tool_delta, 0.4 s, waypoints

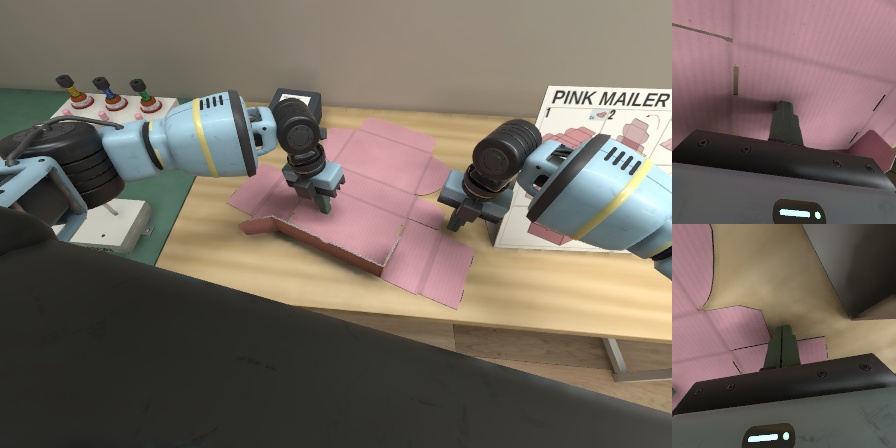R 249 505 315, -1 100 0, 89 1 -46, 0. L -24 511 364, 21 97 -9, 87 -22 -44, 0. Base. Head 16 58. Camera 526, 0 85 53, 100 0 0

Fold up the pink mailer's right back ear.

R504499514499500500505 L495493521501498499501 B500500500
